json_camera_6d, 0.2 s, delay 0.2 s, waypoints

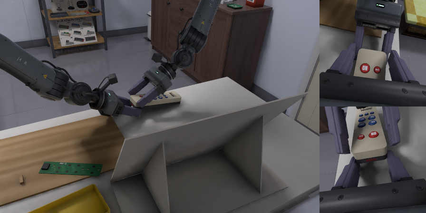R -94 5 959, 74 20 64, 48 50 -72, 55. L -79 -32 945, -76 65 -7, -49 -50 72, 67. Base. Camera 1316, 3 -83 -55
{"right": {"position": [-0.094, 0.005, 0.959], "rotation": [0.464, -0.844, -0.269, 0.484, 0.496, -0.721], "gripper": 0.055}, "left": {"position": [-0.079, -0.032, 0.945], "rotation": [-0.431, -0.577, -0.693, -0.490, -0.495, 0.717], "gripper": 0.067}, "base": [0.000, 0.000, 0.000]}

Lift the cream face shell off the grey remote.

{"right": {"position": [-0.094, 0.005, 0.959], "rotation": [0.464, -0.847, -0.259, 0.493, 0.489, -0.719], "gripper": 0.045}, "left": {"position": [-0.059, -0.029, 0.960], "rotation": [-0.607, -0.392, -0.691, -0.497, -0.492, 0.715], "gripper": 0.067}, "base": [0.000, 0.000, 0.001]}
